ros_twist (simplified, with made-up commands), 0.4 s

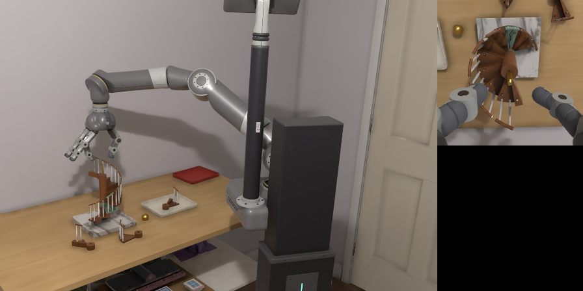R 438 601 297, -1 0 -100, -37 93 1, 53, tips 0 -39 176, 30 125 156, 0 37 178, -30 122 159. Base. Camera -1366 643 873, 92 -26 -29, -26 -96 4

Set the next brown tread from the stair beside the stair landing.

twist: {linear: {x: 0.001, y: -0.001, z: -0.033}, angular: {x: 0.00, y: 0.00, z: 0.00}}
gripper: {position: 0.045}
thumb: {thumb_x: 0.000, thumb_y: 0.013, thumb_z: 0.001}
index: {index_x: 0.000, index_y: 0.000, index_z: 0.000}
middle: {middle_x: 0.000, middle_y: -0.009, middle_z: 0.000}
ring: {ring_x: 0.000, ring_y: -0.001, ring_z: 0.003}
cmd_vel: {linear: {x: 0.000, y: 0.000}, angular: {z: 0.000}}
